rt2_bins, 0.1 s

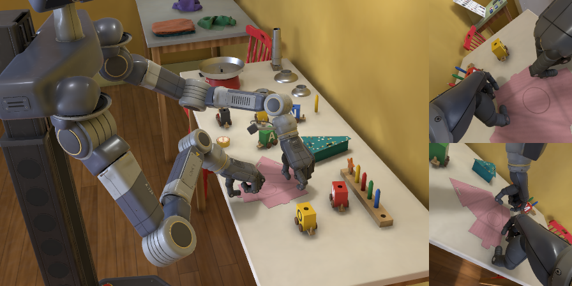R 439 -15 18, 11 1 -99, 99 13 11, 17, tips 17 25 106, 17 69 107, 6 44 74, -10 40 66, -21 39 60. L 579 19 15, 0 -1 -100, -39 92 0, 24, tips 16 -20 106, 17 -74 107, 6 -43 74, -10 -40 66, -21 -39 60. Base. Camera 354 -1183 876, 0 86 -50, 100 -4 -6

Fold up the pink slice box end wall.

0 128 128 128 128 128 128 210 128 128 128 128 128 128 128 128 128 128 128 128 128 128 128 128 128 128 128 128 128 190 128 128 128 128 128 128 128 128 128 128 128 128 128 128 128 128 128 128
